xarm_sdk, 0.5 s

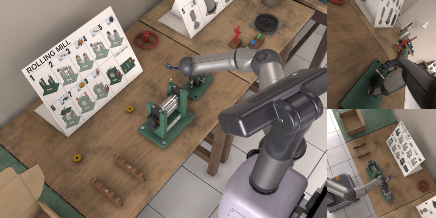R 521 -425 29, 0 0 -100, 8 -100 0, 54, tips 12 3 105, 19 63 106, 3 76 106, -11 63 102. Base. Camera -21 465 1241, 37 -46 -81, -78 -62 0
arm.set_servo_cartesian([521.2, -424.6, 29.4, 179.8, 0.0, 4.8])
arm.set_gripper_position(572)
arm.move_thumb(12.3, 2.7, 104.8)
arm.move_index(18.5, 63.2, 106.4)
arm.move_middle(3.1, 75.9, 105.7)
arm.move_ring(-11.5, 62.7, 102.3)
base.move(0.0, 0.0, 0.0)

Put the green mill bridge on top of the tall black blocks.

arm.set_servo_cartesian([521.3, -424.6, 29.4, 179.8, 0.0, 4.8])
arm.set_gripper_position(416)
arm.move_thumb(12.4, 2.7, 104.8)
arm.move_index(16.8, 32.1, 95.3)
arm.move_middle(3.1, 76.1, 105.7)
arm.move_ring(-8.8, 34.2, 89.0)
base.move(0.1, 0.0, 0.0)
